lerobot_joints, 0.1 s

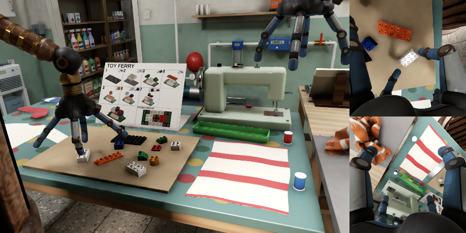R joints -40 47 84 96 -47 -99 -141, 648 -362 1102, 0 0 -100, 0 100 0, 195, tips 0 -110 179, 109 0 179, 0 109 179, -109 0 179. L joints 73 51 -141 99 34 -60 102, 387 261 830, 0 0 -100, -77 -64 0, 75, tips 0 51 178, 145 0 158, 0 -44 178, -145 0 158. Torso joints 678. Camera -168 -441 1225, 81 48 -35, 49 -87 -5
{"right_j1.pos": -39.7, "right_j2.pos": 46.9, "right_j3.pos": 84.2, "right_j4.pos": 96.3, "right_j5.pos": -47.2, "right_j6.pos": -98.5, "right_j7.pos": -141.0, "right_grip.pos": 100, "right_thumb_x.pos": 0.0, "right_thumb_y.pos": -109.6, "right_thumb_z.pos": 178.9, "right_index_x.pos": 109.4, "right_index_y.pos": 0.0, "right_index_z.pos": 179.0, "right_middle_x.pos": 0.0, "right_middle_y.pos": 109.4, "right_middle_z.pos": 179.0, "right_ring_x.pos": -109.4, "right_ring_y.pos": 0.0, "right_ring_z.pos": 179.0, "left_j1.pos": 73.1, "left_j2.pos": 51.3, "left_j3.pos": -141.3, "left_j4.pos": 99.3, "left_j5.pos": 34.0, "left_j6.pos": -59.9, "left_j7.pos": 101.7, "left_grip.pos": 38, "left_thumb_x.pos": 0.0, "left_thumb_y.pos": 50.9, "left_thumb_z.pos": 178.2, "left_index_x.pos": 145.3, "left_index_y.pos": 0.0, "left_index_z.pos": 158.3, "left_middle_x.pos": 0.0, "left_middle_y.pos": -43.8, "left_middle_z.pos": 177.7, "left_ring_x.pos": -145.5, "left_ring_y.pos": 0.0, "left_ring_z.pos": 158.0, "t1.pos": 677.5}

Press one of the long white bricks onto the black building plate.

{"right_j1.pos": -39.7, "right_j2.pos": 46.9, "right_j3.pos": 84.2, "right_j4.pos": 96.4, "right_j5.pos": -47.2, "right_j6.pos": -98.5, "right_j7.pos": -141.0, "right_grip.pos": 100, "right_thumb_x.pos": 0.0, "right_thumb_y.pos": -109.6, "right_thumb_z.pos": 178.9, "right_index_x.pos": 109.4, "right_index_y.pos": 0.0, "right_index_z.pos": 179.0, "right_middle_x.pos": 0.0, "right_middle_y.pos": 109.4, "right_middle_z.pos": 179.0, "right_ring_x.pos": -109.4, "right_ring_y.pos": 0.0, "right_ring_z.pos": 179.0, "left_j1.pos": 73.3, "left_j2.pos": 51.5, "left_j3.pos": -141.8, "left_j4.pos": 99.0, "left_j5.pos": 34.1, "left_j6.pos": -59.3, "left_j7.pos": 101.1, "left_grip.pos": 32, "left_thumb_x.pos": 0.0, "left_thumb_y.pos": 41.9, "left_thumb_z.pos": 176.2, "left_index_x.pos": 142.3, "left_index_y.pos": 0.0, "left_index_z.pos": 160.3, "left_middle_x.pos": 0.0, "left_middle_y.pos": -34.8, "left_middle_z.pos": 174.7, "left_ring_x.pos": -140.5, "left_ring_y.pos": 0.0, "left_ring_z.pos": 162.0, "t1.pos": 677.5}
